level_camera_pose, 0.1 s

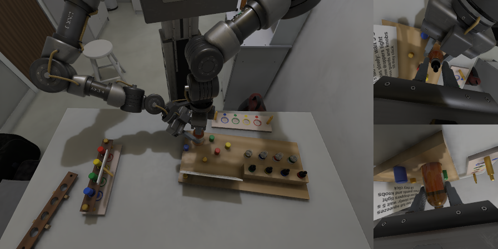R 39 599 337, 78 53 -33, 39 0 92, 43. L 37 542 338, 0 100 0, 13 0 99, 31. Base. Camera 666, -1 84 54, 100 1 0
R510650334578553467539500592043 L509636334500600500513500599031 B500500500

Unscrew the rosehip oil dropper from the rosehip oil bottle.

R510650334578553467539500592034 L509635335500600500557500582031
